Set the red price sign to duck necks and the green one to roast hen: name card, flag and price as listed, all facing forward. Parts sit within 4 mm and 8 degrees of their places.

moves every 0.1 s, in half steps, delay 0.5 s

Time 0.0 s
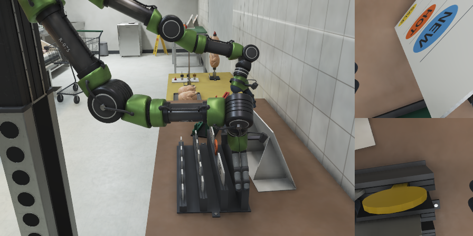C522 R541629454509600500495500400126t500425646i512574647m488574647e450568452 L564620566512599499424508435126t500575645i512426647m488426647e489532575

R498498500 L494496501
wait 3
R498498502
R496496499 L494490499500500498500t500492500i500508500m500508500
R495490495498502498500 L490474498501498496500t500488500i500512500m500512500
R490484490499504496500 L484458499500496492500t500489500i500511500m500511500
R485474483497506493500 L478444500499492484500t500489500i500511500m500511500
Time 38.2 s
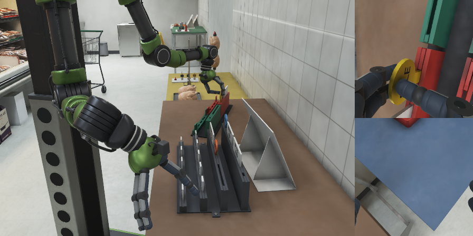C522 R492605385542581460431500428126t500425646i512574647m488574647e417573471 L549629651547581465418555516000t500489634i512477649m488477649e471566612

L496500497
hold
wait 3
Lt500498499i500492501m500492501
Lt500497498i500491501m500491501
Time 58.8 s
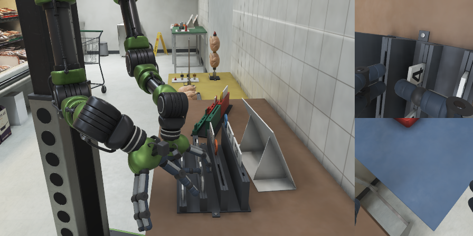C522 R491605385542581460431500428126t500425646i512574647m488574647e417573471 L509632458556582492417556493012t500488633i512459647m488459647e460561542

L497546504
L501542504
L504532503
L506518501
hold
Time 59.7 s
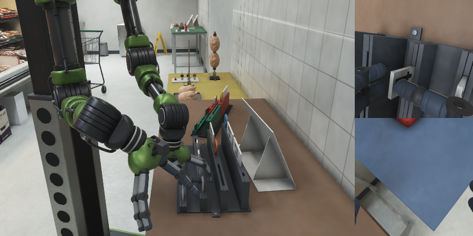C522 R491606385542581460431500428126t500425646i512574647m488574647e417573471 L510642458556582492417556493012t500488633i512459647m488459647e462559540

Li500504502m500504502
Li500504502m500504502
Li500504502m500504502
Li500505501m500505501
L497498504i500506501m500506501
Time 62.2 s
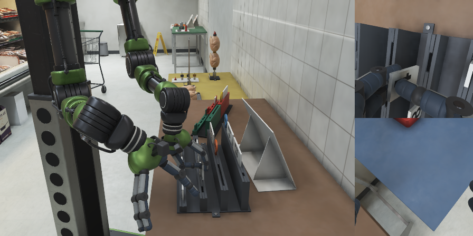C522 R491606385542581460431500428126t500425646i512574647m488574647e417573471 L511627466556582491417556494000t500489634i512477649m488477649e458566554

L520480652502506498500
L520484654502506498500
L520488652502506498500
L520490652500506498500
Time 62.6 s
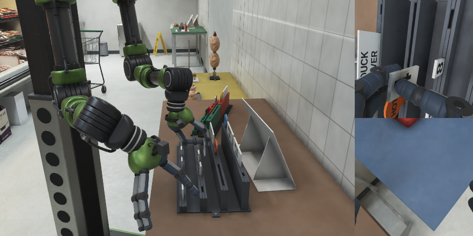C522 R492605385542581460431500428126t500425646i512574647m488574647e417573471 L514619488556582489417556497000t500489634i512477649m488477649e452572571

L520494652500506498500
L520496652500506498500
L520498652502506500500
L520500654502506500500
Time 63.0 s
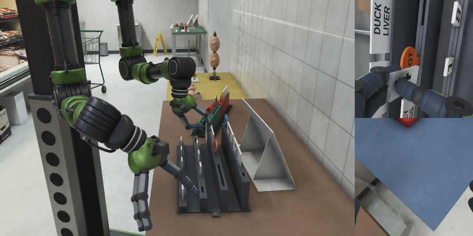C522 R491605385542581460431500428126t500425646i512574647m488574647e417573471 L517615512556582487417556500000t500489634i512477649m488477649e444574586

L520502652502506500500
L520504652502506498500
L520506652502506498500
L520508652502506498500
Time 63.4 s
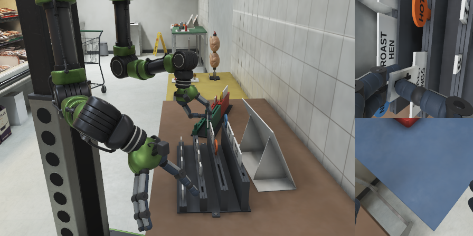C522 R491605385542581460431500428126t500425646i512574647m488574647e417573471 L520614536556582484418557503000t500489634i512477649m488477649e433573593

L522510653502506498500
L522512653502506500500
L522514655502506500500
L522514655502506500500
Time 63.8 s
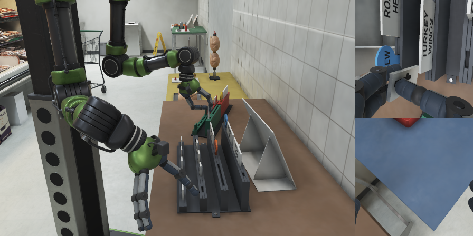C522 R491605385542581460431500428126t500425646i512574647m488574647e417573471 L524615560555582482418557507000t500489634i512477649m488477649e425572591

L522516655502506500500
L522516653502506500500
L522518655502506500500
L522520655502506500500
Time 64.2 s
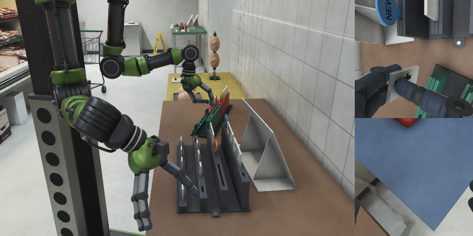C522 R491605385542581460431500428126t500425646i512574647m488574647e417573471 L527616583554582480418557510000t500489634i512477649m488477649e427573585

L522522653502506500500
L522524653502506500500
L523526651502506500500
L523528651502506500500
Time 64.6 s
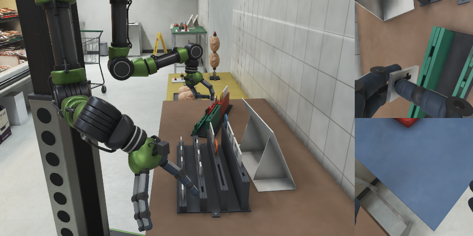C522 R492605385542581460431500428126t500425646i512574647m488574647e417573471 L530619607553582478419557513000t500489634i512477649m488477649e437574585

L521532650502506500500
L519536648502506500500
L520544644
L519554638502504500500
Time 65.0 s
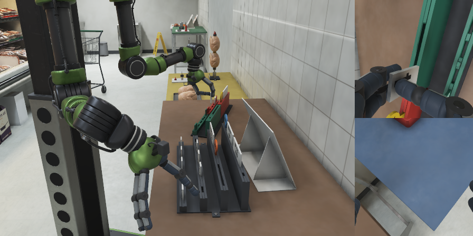C522 R492605385542581460431500428126t500425646i512574647m488574647e417573471 L533622631552582476419557516000t500489634i512477649m488477649e450574593

L515562617502504502500
L510568587
L505558552
L501538525
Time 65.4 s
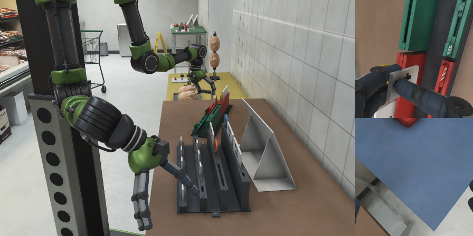C522 R492605385542581460431500428126t500425646i512574647m488574647e417573471 L537628654551582474420557519000t500489634i512477649m488477649e462570607

L498518510
hold
L498500500
hold
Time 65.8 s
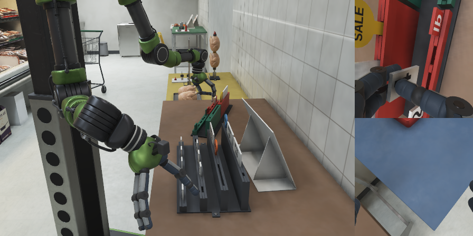C522 R492605385542581460431500428126t500425646i512574647m488574647e417573471 L539638672550582473420556521000t500489634i512477649m488477649e471563621

hold
hold
hold
L497498495
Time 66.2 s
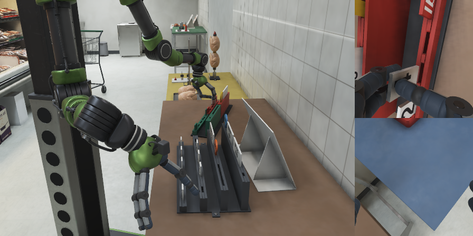C522 R492605385542581460431500428126t500425646i512574647m488574647e417573471 L540642675550582473420556521000t500489634i512477649m488477649e472562623

hold
hold
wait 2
L498508500
L496516499
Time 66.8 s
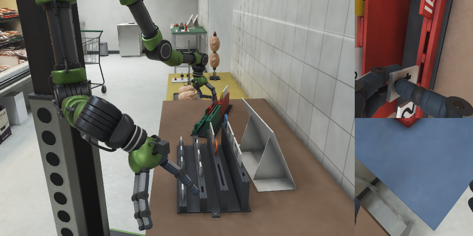C522 R492605385542581460431500428126t500425646i512574647m488574647e417573471 L540642674550582473420556521000t500489634i512477649m488477649e472562622

L496524499
L496526499
L498526500
L498524500
